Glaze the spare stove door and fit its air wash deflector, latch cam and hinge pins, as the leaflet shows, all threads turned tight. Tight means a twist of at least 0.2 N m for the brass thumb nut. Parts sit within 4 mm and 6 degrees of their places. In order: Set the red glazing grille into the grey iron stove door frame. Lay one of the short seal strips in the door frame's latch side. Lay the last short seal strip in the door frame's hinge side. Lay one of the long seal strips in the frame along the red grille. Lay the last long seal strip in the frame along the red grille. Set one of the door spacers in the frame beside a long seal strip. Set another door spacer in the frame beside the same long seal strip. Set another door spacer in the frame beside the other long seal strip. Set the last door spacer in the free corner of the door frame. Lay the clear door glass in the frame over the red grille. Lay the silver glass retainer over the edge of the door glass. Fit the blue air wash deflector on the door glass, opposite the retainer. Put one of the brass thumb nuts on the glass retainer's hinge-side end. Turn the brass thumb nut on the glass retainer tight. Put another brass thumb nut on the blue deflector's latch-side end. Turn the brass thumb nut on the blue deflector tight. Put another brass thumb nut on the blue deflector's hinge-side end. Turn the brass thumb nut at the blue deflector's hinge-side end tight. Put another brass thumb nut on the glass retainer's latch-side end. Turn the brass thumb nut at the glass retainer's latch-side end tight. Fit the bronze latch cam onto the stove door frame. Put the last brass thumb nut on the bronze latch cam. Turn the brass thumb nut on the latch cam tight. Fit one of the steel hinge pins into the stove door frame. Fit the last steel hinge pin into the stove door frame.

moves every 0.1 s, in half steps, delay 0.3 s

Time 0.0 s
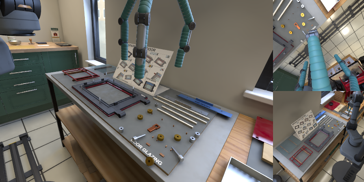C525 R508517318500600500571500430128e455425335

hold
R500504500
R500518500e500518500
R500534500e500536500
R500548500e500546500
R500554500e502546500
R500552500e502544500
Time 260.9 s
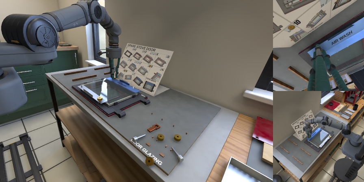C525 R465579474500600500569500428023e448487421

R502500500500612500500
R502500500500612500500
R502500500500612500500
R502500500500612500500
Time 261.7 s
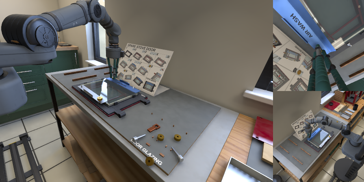C525 R465579474500600500422500438023e447486421

R500500498500612500500
R500500498500598500510
R500500498500520500509
R500500498500436500500
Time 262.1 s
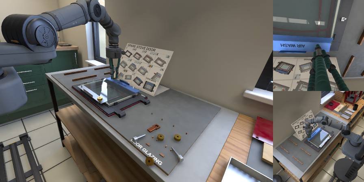C525 R465580474500600500401500516023e447485421

R500500500500396500500
R500500502500388500500
R498500502500388500500
R498500500500388500500
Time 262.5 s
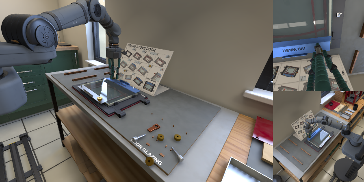C525 R465579473500600500400500492032e447485421

R500500500500388500500
R500500500500388500500
R500500500500388500500
R500500500500390500500
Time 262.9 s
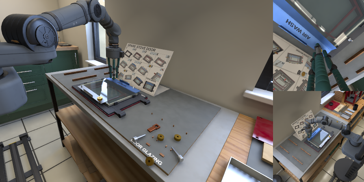C525 R465579474500600500438500421032e448486421

R500500500500388500500
R500502500500388500500
R500500500500388500500
R500500500500388500500e504508496
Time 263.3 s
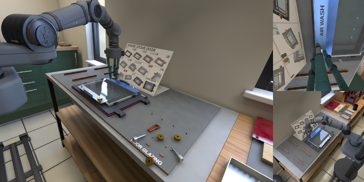C525 R465579474500600500517500401032e448486421

R500500500500388500500
R500500500500388500500
R500500500500388500500
R500500500500390500500
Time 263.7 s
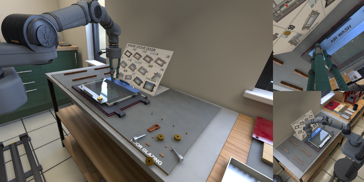C525 R465580474500600500584500446032e448487420

R500500498498390500500
R500500498498388500500
R500500500500390500500
R500500502500388500500
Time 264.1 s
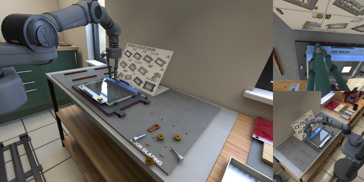C525 R465580474500600500597500526032e448487421

R500500500500388500500
R500500500500388500500
R500500500500390500500
R500500500500390500500
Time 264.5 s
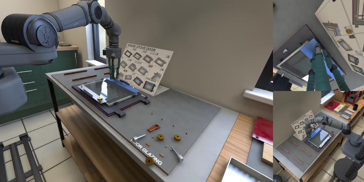C525 R465580474500600500546500589032e448487421

R500500500500388500500
R500500500500396500500
R500500500500436498500e500506498
R500500500500476498500
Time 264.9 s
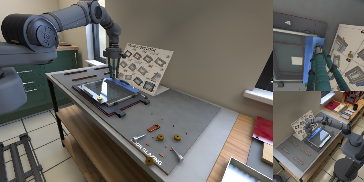C525 R465580474500600500465500594032e448487421

hold
hold
R500502500500548502484
R500500500502594502500
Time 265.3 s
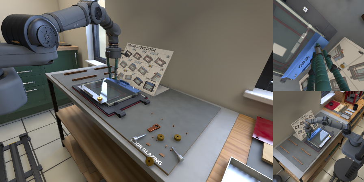C525 R465579474501600500440501580032e448488420

R500500500502612502500
R500500500500610500500
R500500502500612500500
R500500502500612500500
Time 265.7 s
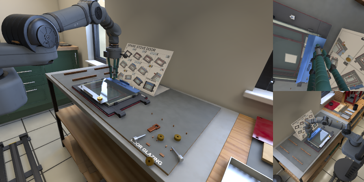C525 R465580473500600501490499599024e448487420

R502500502500612500500
R502500502500612500490
R502500502502612500500e504504496
R502500502502612500500
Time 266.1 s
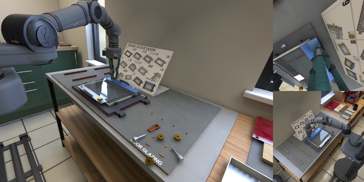C525 R465580474500600500566500575024e448487421

R502500500500612500500
R502500500500610500500
R502500500500612500500
R502500500500612500500
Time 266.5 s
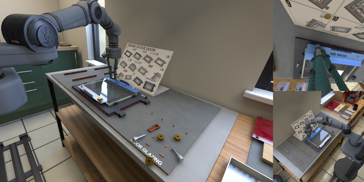C525 R465580474500600500600500501023e448487421

R502500500500610500500
R502500500500610500500
R502500500500612500500
R502500498500612500500
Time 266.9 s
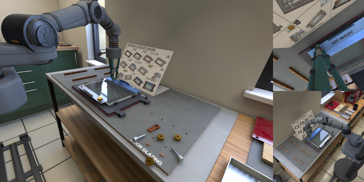C525 R465580474500600500569500428023e448487421

R502500498500612500500
R502500498500612500500e504504496
R502500498500612500500
R502500498500612500500
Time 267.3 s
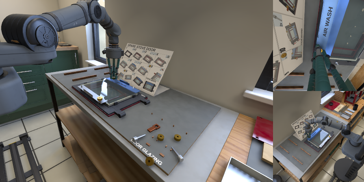C525 R465580474500600500493500400023e447486421

R500500498500612500500
R500500498500610500500
R500500498500612500500
R500500498500612500500
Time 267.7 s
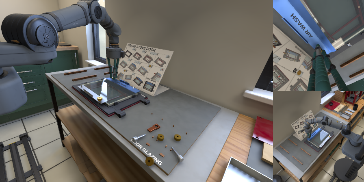C525 R465580474500600500421500438023e448487421

R500500500500612500500
R500500500500596500510
R500500500500520500509
R500500500500436500500
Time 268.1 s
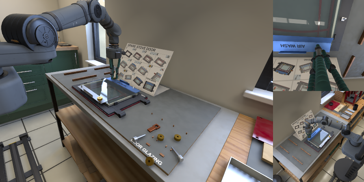C525 R465580474500600500400500506023e448486421

R498500500500396500500
R498500500500388500500
R500500500500388500500
R500500500500388500500
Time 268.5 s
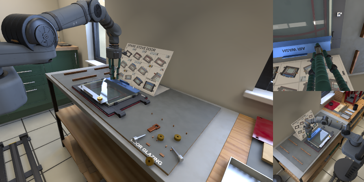C525 R465580474500600500400500492032e447486422

R500500500500388500500
R500500500500388500500
R500500500500388500500e503508494
R500500500500388500500
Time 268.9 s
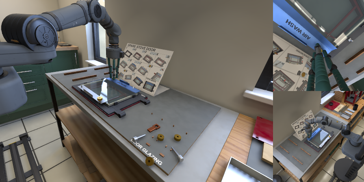C525 R465580474500600500438500421032e447486422

R502500500500388500500
R500500500500388500500
R498500500500388500500
R500500500500390500500
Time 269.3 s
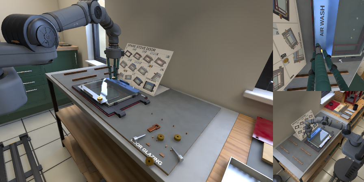C525 R465580474500600500517500401032e448487421

R502500500500388500500
R500500500500388500500
R500500502500390500500
R500500500500390500500
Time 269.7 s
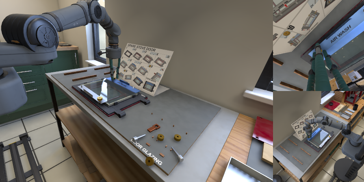C525 R465580474501600500584500446032e448487420

R500500500500390500500
R500500500500388500500
R500500500500388500500
R500500500500388498500
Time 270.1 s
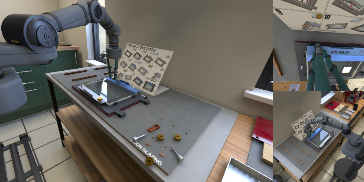C525 R465580474500600501597500526032e448486420

R500500500500388498500
R500500500498388500500
R500500500498388500500
R500500500500388500500e504510500
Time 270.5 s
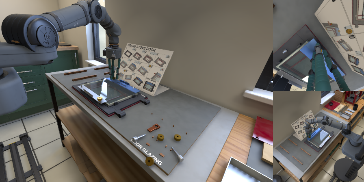C525 R465580474500600501555499583032e448487420

R498500498500390500500
R502500498500398500500
R500500500500434500500
hold
